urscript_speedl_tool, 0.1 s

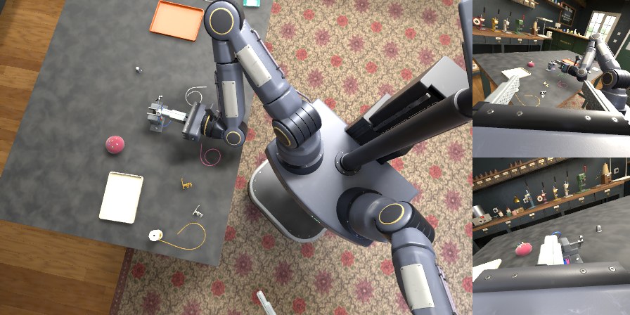R -210 865 314, -96 0 28, 28 20 94, 0. L 8 725 -205, -49 7 87, 86 -13 50, 110. Camera 960, 1 98 20, 100 -1 0

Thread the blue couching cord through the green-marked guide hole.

speedl(in_tool([-0.034, 0.011, -0.002, 0.01, 0.03, -0.28]), a=5) # right
rq_move(255) # right
speedl(in_tool([0.000, 0.000, 0.000, 0.00, 0.00, 0.00]), a=5) # left
rq_move(0) # left
